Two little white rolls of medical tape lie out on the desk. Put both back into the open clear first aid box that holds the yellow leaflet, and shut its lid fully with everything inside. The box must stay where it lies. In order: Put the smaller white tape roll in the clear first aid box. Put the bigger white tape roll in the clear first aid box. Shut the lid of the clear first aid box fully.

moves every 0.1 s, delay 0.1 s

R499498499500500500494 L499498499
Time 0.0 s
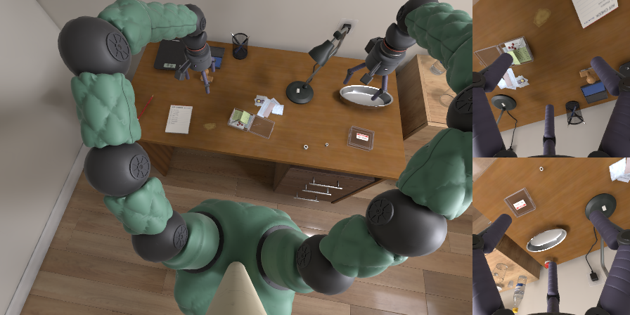C568 R605650377500600500401500516102e589564295 L471671400500600500401500516102e445568326

R499503498 L493499500
R499510496500500500478 L484499501
R498525493 L475499503
R497541489500500500466 L470498504
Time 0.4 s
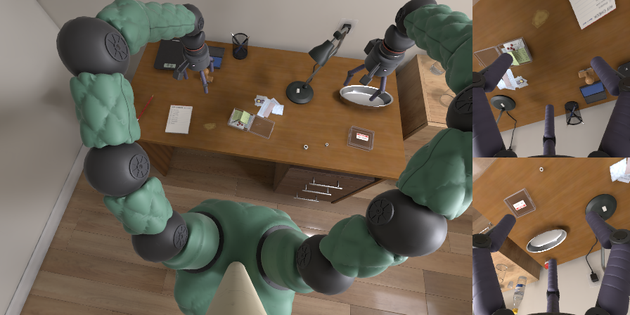C568 R605652377500600500401500516087e589564295 L468671400500600500401500516102e444568326

R496556485 L474498503
R496568482500500500470
R497574480
R496577479501500500473
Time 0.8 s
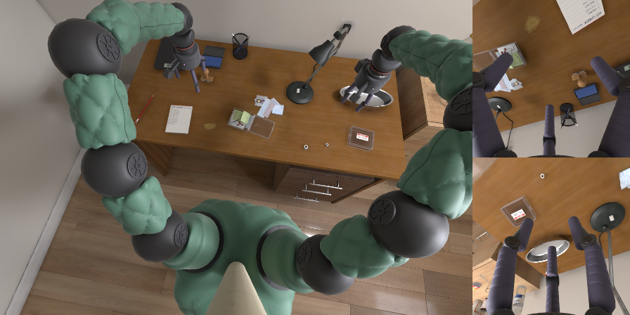C568 R604669373500600499401500516045e591567296 L461671401500600500401500516102e441569326

R496578479
R495578479
R495576480
R495572481
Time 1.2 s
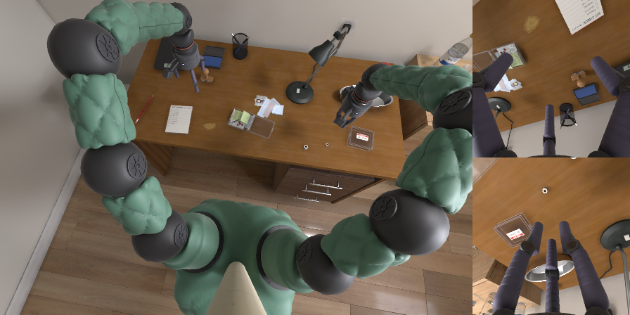C568 R603694367500600500401500516026e595575300 L461671401500600500401500516102e441569326

R496560484
R497545488
R498528492
hold
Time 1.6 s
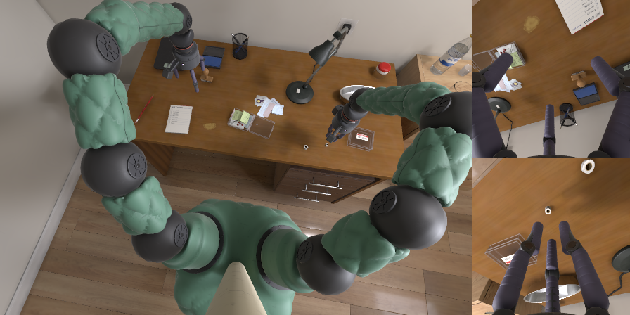C568 R602713363500600500401500516026e598585304 L461671401500600500401500516102e441569326

hold
hold
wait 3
R499497498 L499497499
hold
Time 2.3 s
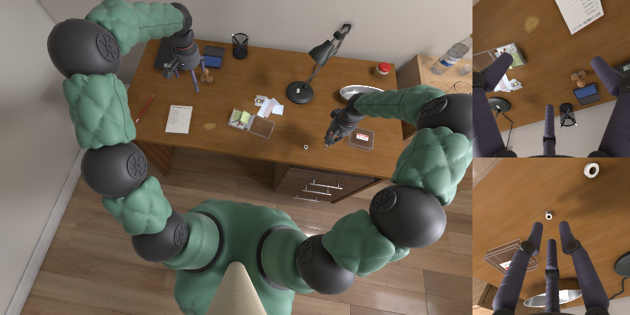C568 R602715362500600500401500516026e598587305 L461671401500600500401500516102e441569326

hold
hold
R500498499
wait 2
R501503499
R501508500
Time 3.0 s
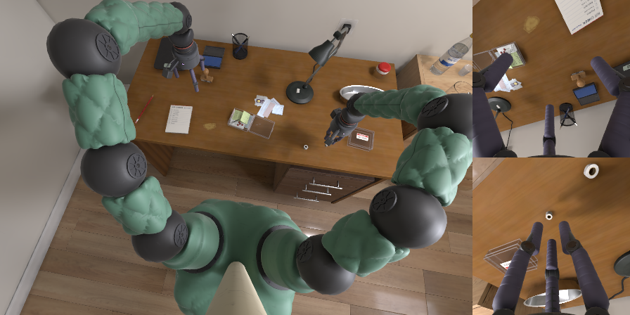C568 R602715362500600500401500516026e598587305 L461670401500600500401500516102e441568326

R503517500
R504525500
R504530500
R503532500
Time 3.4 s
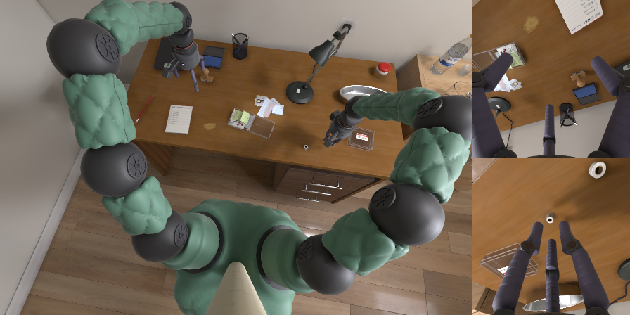C568 R603720362500600500401500516026e599590307 L461670401500600500401500516102e441568326

R502527499
R501521499
R500512499
hold
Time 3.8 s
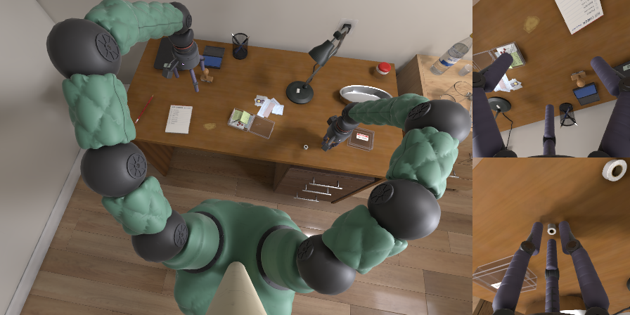C568 R603729362500600500401500516026e600597309 L461670401500600500401500516102e441568326

hold
R500499499500500500483
hold
hold
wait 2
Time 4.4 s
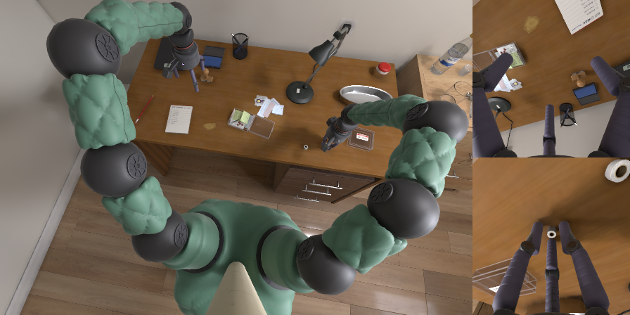C568 R603730362500600500401500516026e601599310 L461670401500600500401500516102e441568326

hold
hold
hold
R499498500500500500497
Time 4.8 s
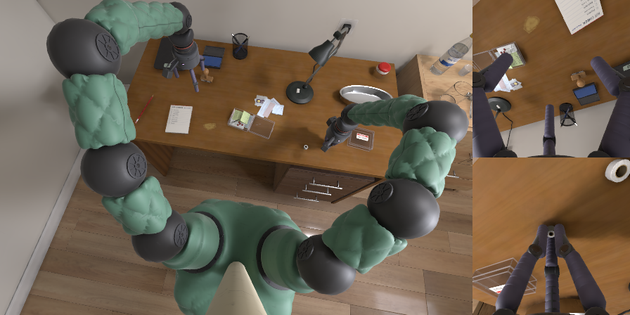C568 R603730362500600500401500516011e601599310 L461670401500600500401500516102e441568326

hold
hold
hold
R500490499
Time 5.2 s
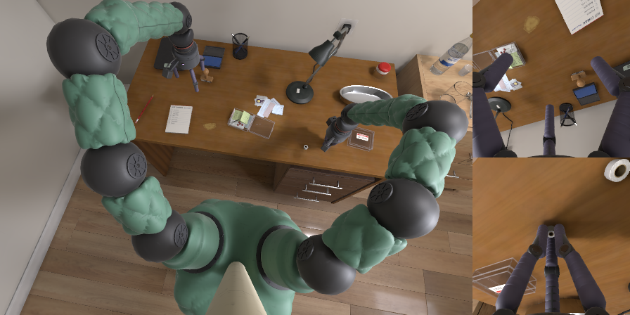C568 R603730362500600500401500516011e600599310 L461670401500600500401500516102e441568326

R498479499
R490462503
R477451508
R456457516
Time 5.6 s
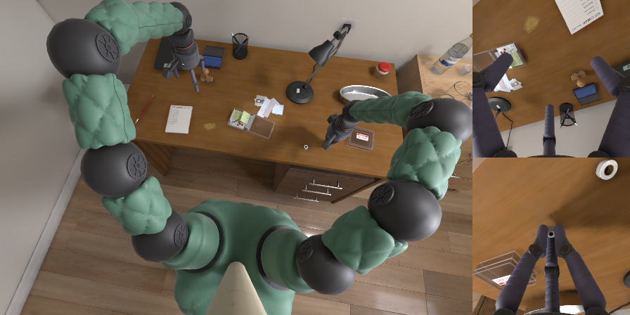C568 R602724363500600500401500516011e600595309 L461670401500600500401500516102e441568326

R436472523500499500500
R422488528
R416496531
R415499532
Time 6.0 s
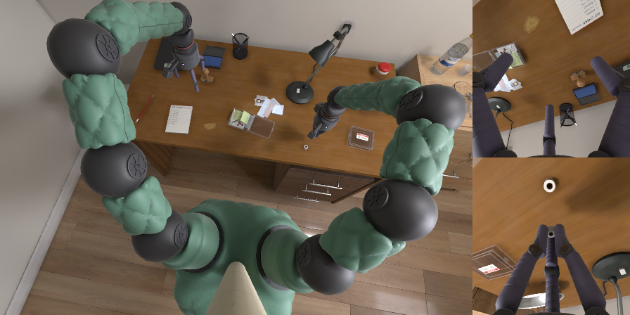C568 R584715370500600500401500516011e590588311 L461670401500600500401500516102e441568326

R414500531 L500498498
R414501531
R414501531
R414501531501499500500
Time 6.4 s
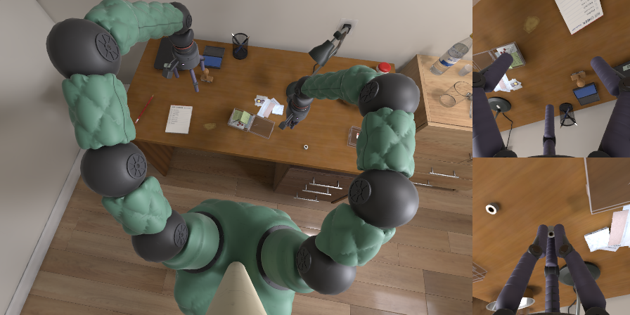C568 R558716380500600500401501515011e575591320 L461670401500600500401500516102e441568325

R414501531
R414500531
R415500531
R417500530500499501500
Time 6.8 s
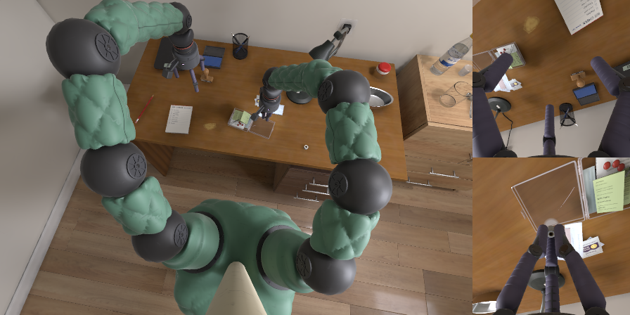C568 R531716390501600500401501515011e558597327 L461670401500600500401500516102e441568325

R422500529
R436500523
R453500516
R473499509
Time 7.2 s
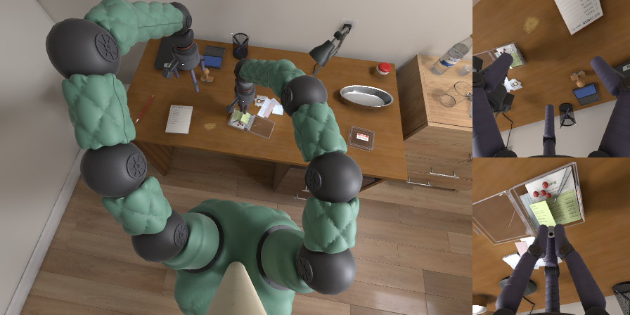C568 R508717398501600499401501514011e541606332 L461671401500600500401500516102e442568325

hold
hold
hold
hold
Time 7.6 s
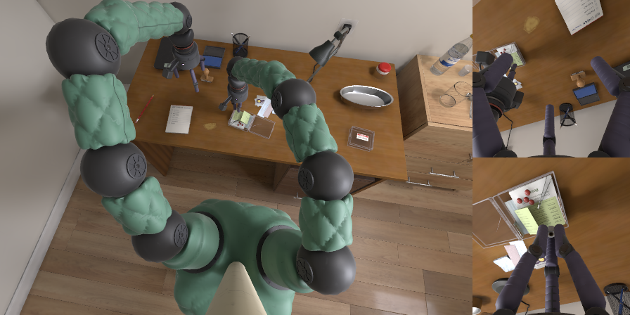C568 R503717400500600500401500514011e536610333 L461670401500600500401500516102e441568325

hold
hold
hold
R502499498
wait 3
R501498499
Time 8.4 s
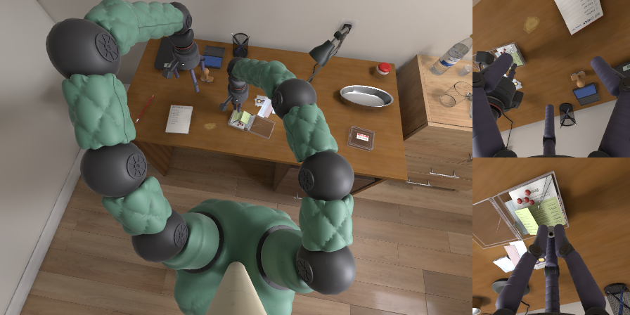C568 R504717400500600500401500514011e536610333 L461670401500600500401500516102e441568325

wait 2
R502503499
R503510499
R504519499
R504526499501500500500
R503526499
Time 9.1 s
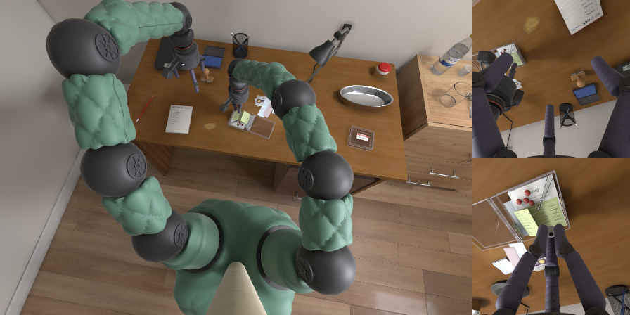C568 R504720400500600500401500514011e536612333 L461670401500600500401500516102e441568325

R502523499501500500506
hold
R501507498
hold
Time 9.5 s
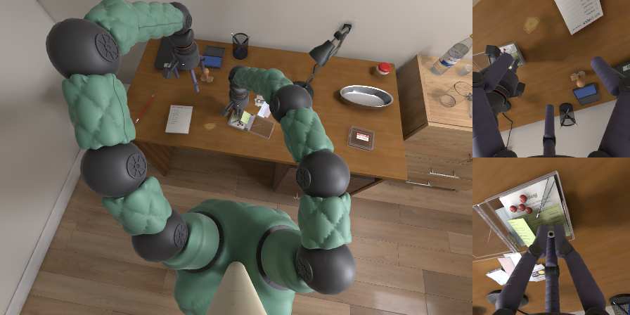C568 R505728400500600500401500514011e536617334 L461670401500600500401500516102e441568325

hold
hold
R501498499
hold
hold
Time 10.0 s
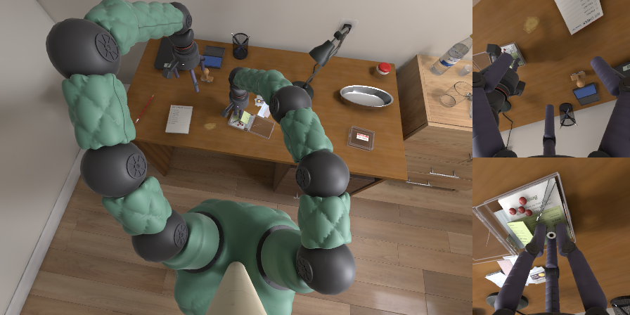C568 R505728400500600500401500514017e536618334 L461670401500600500401500516102e441568325

R501490499
R502481498
R507464495
R517453489500500500504
R535458479
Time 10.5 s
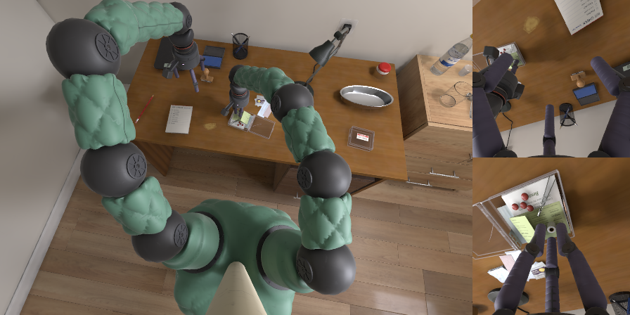C568 R505724400500600501401500514017e536614333 L461671401500600500401500516102e442568325

R553472469500500500507
R567489461
R573499458499500500510
R575503457
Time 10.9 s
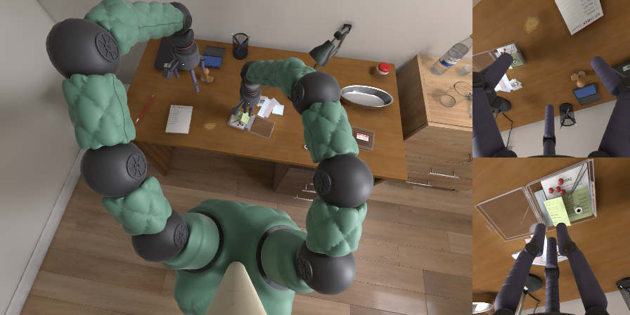C568 R518714393500600501401500514022e547599329 L461670401500600500401500516102e442568325

R575504457499500500503
R575504457
R575504456500500500500
R575504456e552486478
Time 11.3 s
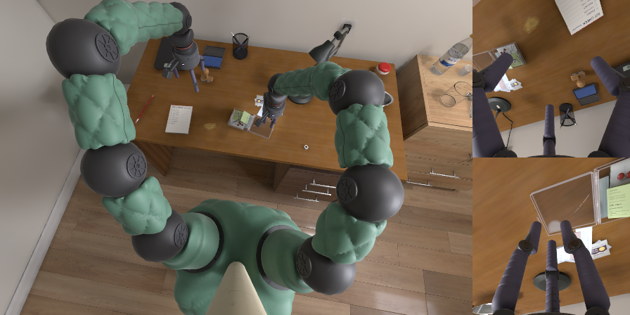C568 R541716380500600501401500514030e564592323 L461670401500600500401500516102e441568325

R574504456
R571504458
R566504461
R554503468
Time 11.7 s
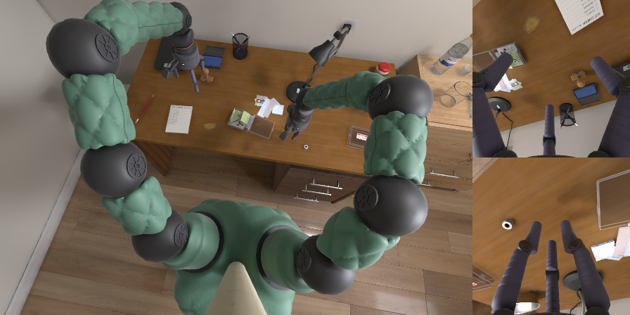C568 R564717367499600501401499514030e579587315 L461670401500600500401500516102e441568325

R539502477
R523501486
hold
hold
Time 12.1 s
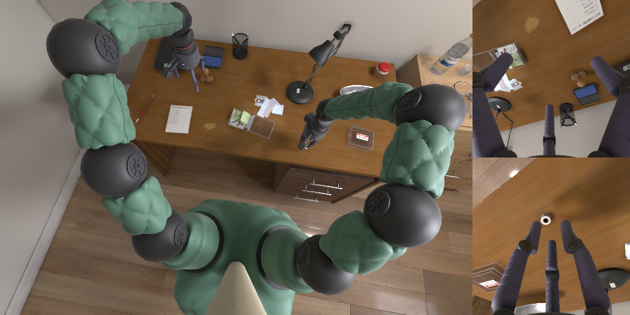C568 R578719359499600501401499514030e588586309 L461670401500600500401500516102e441568326

hold
R500498499
R500498499
hold
hold
R499498499
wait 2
R500504500
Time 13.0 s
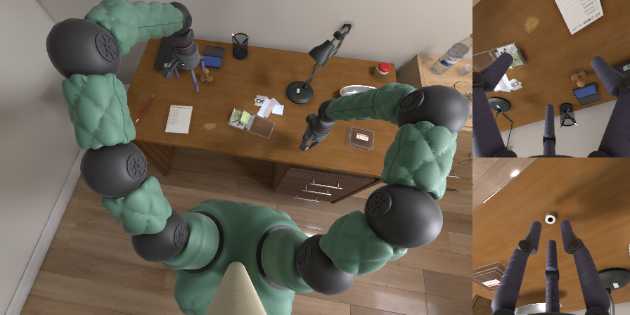C568 R579719359500600500401500514030e589586309 L461670401500600500401500516102e441568326

R501511500
R502522501
R502528501
R502529501
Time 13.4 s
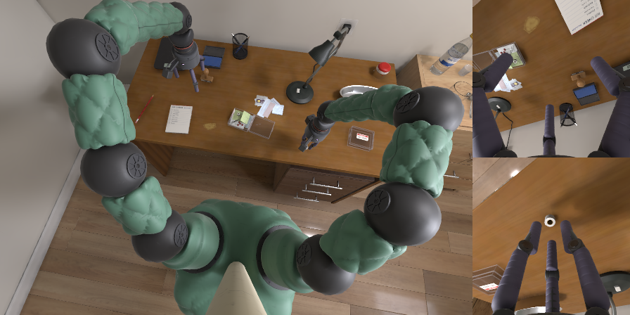C568 R579723359500600500401500514030e589588310 L461670401500600500401500516102e441568326

R502524500
R500515499500500500500
R500507499
hold
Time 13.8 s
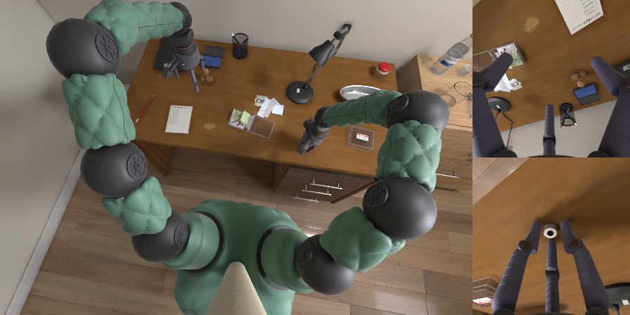C568 R579730359500600500401500514030e590595313 L461670401500600500401500516102e441568325

R500499499500500500483
hold
hold
hold
hold
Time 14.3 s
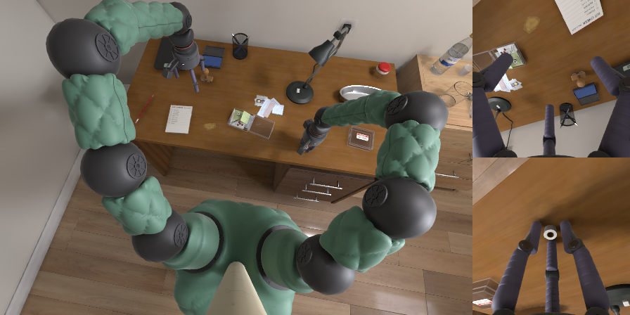C568 R579731359500600500401500514027e590596313 L461670401500600500401500516102e441568325

hold
hold
R500499499500500500496
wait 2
R500490499
R499481500500499500500
R492463503500495500500
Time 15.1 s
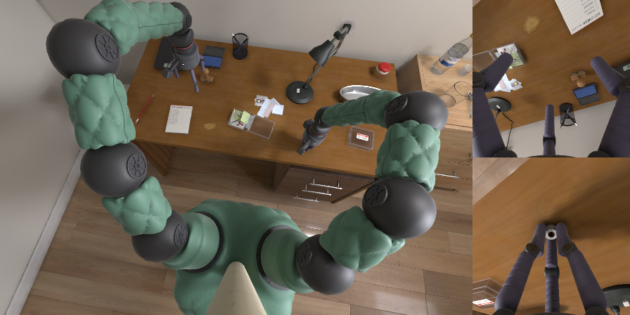C568 R579731359500600500401500514017e590595313 L461670401500600500401500516102e441568326

R482452508500491500500
R462457517500485500500
R444471525500481500500
R430487531500478500500
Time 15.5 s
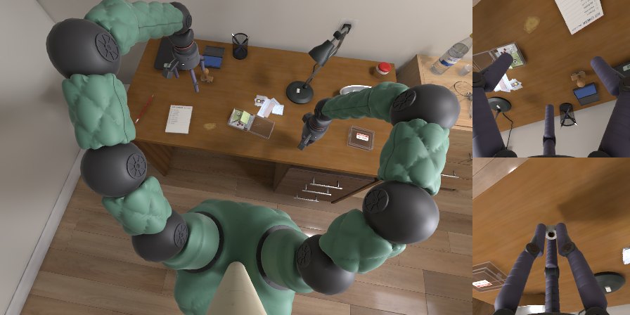C568 R575719362500600500400500506017e586587311 L461670401500600500401500516102e441568326

R424495535500477500500
R421499536500476500500
R421500535500476500500
R421500536501476501500
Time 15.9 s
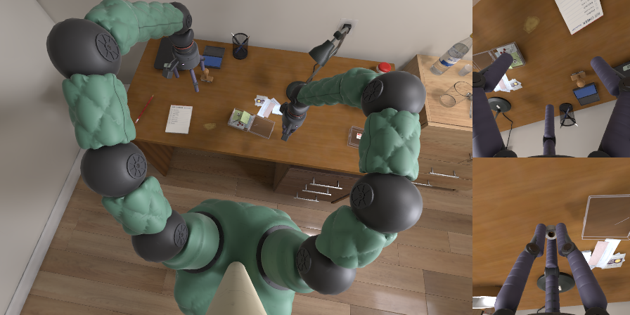C568 R554716372500600499402500483017e572588319 L461670401500600500401500516102e441568325

R421501535501476501500
R421501536501476501500
R421501535501476501500
R424501534501477501500
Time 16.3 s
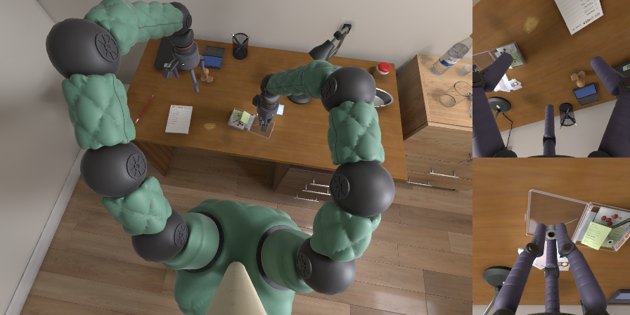C568 R529717383500600500409500458017e556594327 L461670401500600500401500516102e441568325

R429500532501479501500
R443500525500483500500
R459499518500488500500
R477499510501493500500
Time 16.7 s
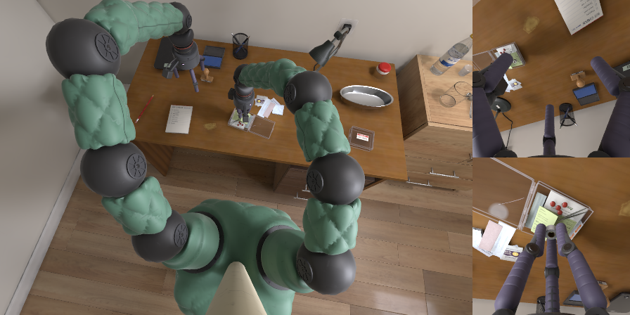C568 R507717393500600500421500438017e540603331 L461670401500600500401500516102e441568325

R489499504501496501500
hold
hold
hold
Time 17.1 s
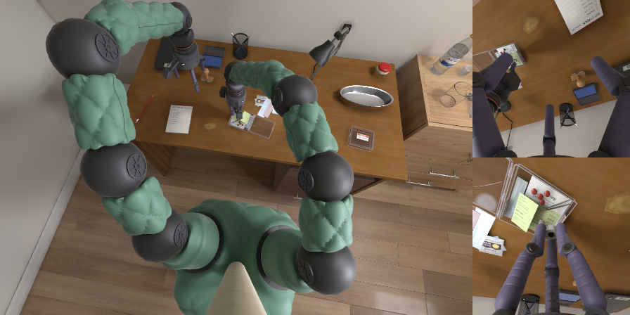C568 R501717396500600500425500433017e535606332 L461670401500600500401500516102e442568325

hold
R501498499
hold
R502498499
hold
R502498499
hold
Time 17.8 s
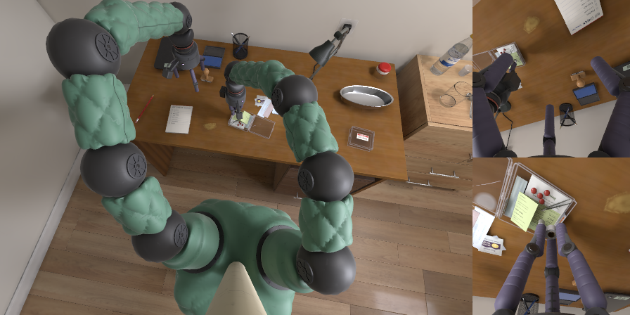C568 R501717396500600500426500433017e535606332 L461670401500600500401500516102e441568325

hold
R502503499
R502509499
R502519499500501500500
R502525499
R502526499
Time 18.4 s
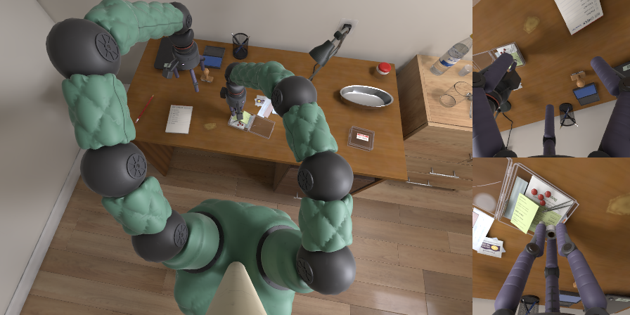C568 R501720396500600500426500433017e535608333 L461670401500600500401500516102e441568325

R502522498500500500510
R501514499500500500506
hold
hold
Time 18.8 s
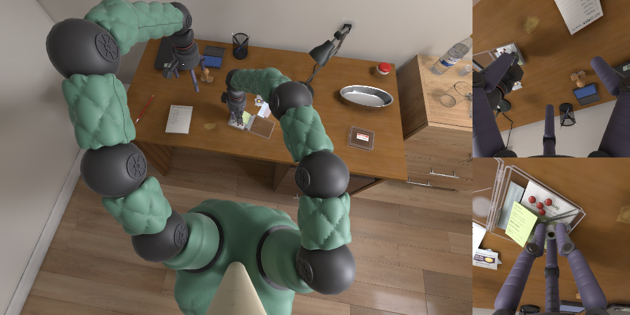C568 R502727396500600500425500434017e535614334 L461670401500600500401500516102e441568325

hold
hold
hold
hold
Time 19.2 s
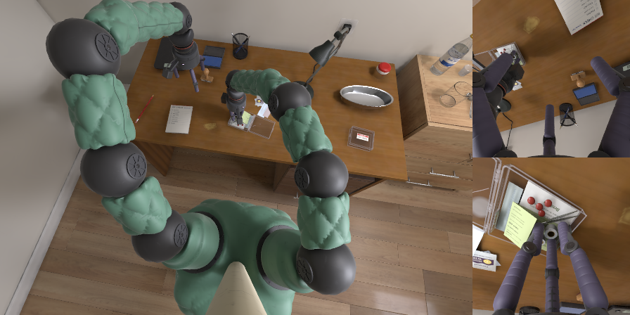C568 R502728396500600500425500434023e535614334 L461670401500600500401500516102e441568325

R501489498
R501478497500500500507 L502499499
R504460488 L507502497500503500500
R509450475500500500527 L516507495501507499492
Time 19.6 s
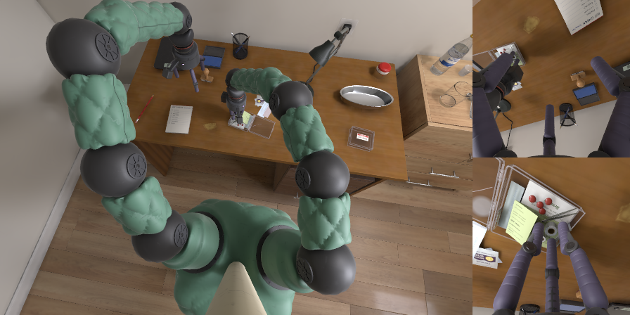C568 R502725396500600500425500434023e535613334 L461671401500600500401500516102e442568325

R517455455 L532516490501514498500
R525469435500500500540 L547525486501520498485
R530484420500500500527 L560534483501526497500
R533492414500500500528 L568539482501529497482
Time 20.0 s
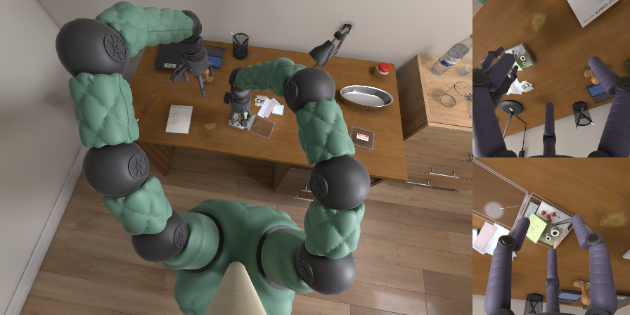C568 R507713383500600500425500434070e540596328 L471676398502600500405502530092e444569326

R533495412 L571541481501531496500
R533497411499500500525 L572542480501531496492
R533497411 L573541480501532496500
R532497411e526473467 L573541480501532496493
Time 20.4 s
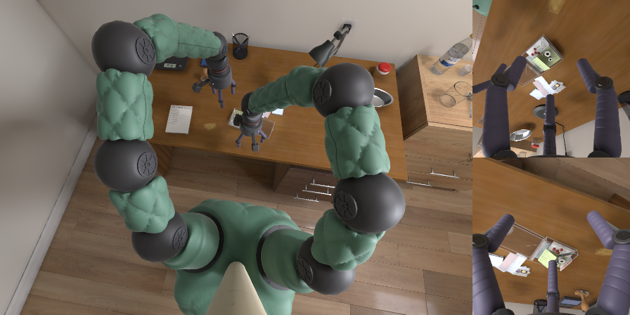C568 R516712357500600501425501434102e549582317 L492689393505600500420504559072e454574331

R532497414 L573541480502532496500
R530497418 L573542480502532496500
R524498433 L573542480502531496497
R517498450 L573542480501531496500
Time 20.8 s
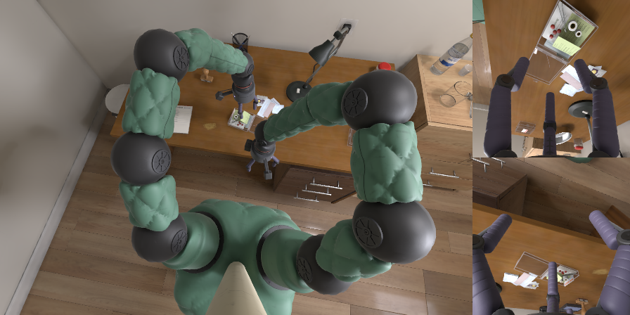C568 R526711331500600501425501434102e557573306 L514702388509600498444506583064e466581336

R510499470 L570541481501530496500
R505499485 L565538483501529496500
L552530486501523496500
L538521489501517497500
